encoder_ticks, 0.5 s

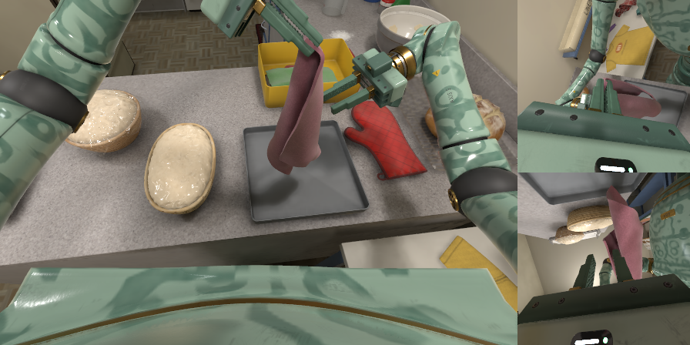R joints 46 27 -19 77 155 -132 -24, 466 -155 222, -30 88 -37, -95 -32 0, 31. L joints 75 14 -46 94 146 -101 110, 374 -60 397, -42 -76 -49, -21 61 -77, 3. Torso joints 427. Base. Head 0 60. Camera 105 0 547, 50 0 -87, 0 -100 0
2568,2353,1834,2923,3811,547,1774,31,2900,2212,1522,3117,3711,899,3304,3,427,0,0,2048,2049,2732

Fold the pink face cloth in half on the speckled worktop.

2503,2302,1872,2971,3761,585,1719,26,2900,2212,1523,3118,3710,900,3304,1,427,0,0,2048,2049,2732
